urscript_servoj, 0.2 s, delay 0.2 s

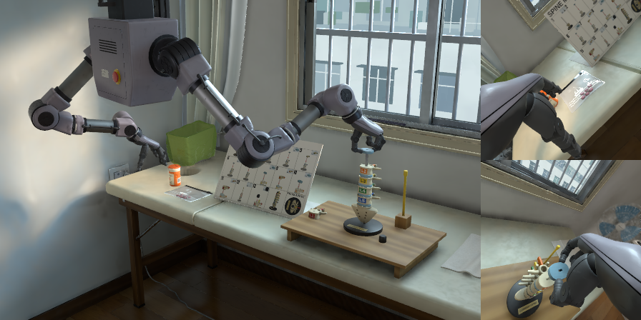R joints 18 36 98 17 -82 37, 545 -518 320, 4 4 -100, 83 -56 1, 18, tips 15 23 108, 23 68 110, 5 45 63, -12 43 55, -28 40 51. L joints -53 13 133 0 -43 13, 200 305 145, 0 0 -100, -100 0 0, 96, tips 15 12 123, 26 -105 124, 5 -106 125, -16 -106 122, -40 -102 103. Torso joints 470. Base. Camera -850 -1684 866, 57 76 -30, 80 -61 -1
servoj([0.3104, 0.6369, 1.7074, 0.3044, -1.4324, 0.6530]) # right
rq_move(207) # right
set_thumb([0.015, 0.023, 0.108]) # right
set_index([0.023, 0.068, 0.110]) # right
set_middle([0.005, 0.045, 0.063]) # right
set_ring([-0.012, 0.043, 0.055]) # right
set_little([-0.028, 0.040, 0.051]) # right
servoj([-0.9310, 0.2317, 2.3238, -0.0042, -0.7468, 0.2351]) # left
rq_move(0) # left
set_thumb([0.015, 0.012, 0.123]) # left
set_index([0.026, -0.105, 0.124]) # left
set_middle([0.005, -0.106, 0.125]) # left
set_ring([-0.016, -0.106, 0.122]) # left
set_little([-0.040, -0.102, 0.103]) # left
set_torso([0.470])
set_base([0.000, 0.000, 0.0000])

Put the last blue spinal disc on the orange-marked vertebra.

servoj([0.3089, 0.6309, 1.7007, 0.2984, -1.4247, 0.6512]) # right
rq_move(247) # right
set_thumb([0.015, 0.028, 0.107]) # right
set_index([0.022, 0.062, 0.108]) # right
set_middle([0.005, 0.044, 0.063]) # right
set_ring([-0.012, 0.043, 0.056]) # right
set_little([-0.028, 0.041, 0.051]) # right
